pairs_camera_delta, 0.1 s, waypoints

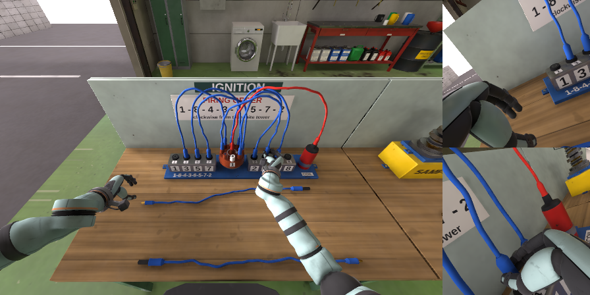R 198 18 696, -29 -51 81, 95 -19 23, 12, tips 13 28 104, 17 51 105, 4 52 105. L -300 144 556, 20 46 86, 30 81 -51, 36, tips 13 -15 104, 18 -64 105, 3 -63 105. Base. Head 0 38. Camera 611, 0 -71 -70

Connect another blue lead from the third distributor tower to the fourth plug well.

R: position x=+0 y=+11 z=+11 rotation rx=-0.4 ry=-0.1 rz=+0.0 grip=-12 thumb thumb_x=+7 thumb_y=+43 thumb_z=-29 index index_x=-1 index_y=-32 index_z=-19 middle middle_x=+0 middle_y=-16 middle_z=-8 | L: position x=+0 y=+0 z=+1 grip=-1 thumb thumb_x=+0 thumb_y=+0 thumb_z=+0 index index_x=+0 index_y=-1 index_z=+1 middle middle_x=+0 middle_y=-1 middle_z=+0 | base forward=+0 left=+1 turn_left=+0.0 | head pan=-0.2 tilt=-0.1
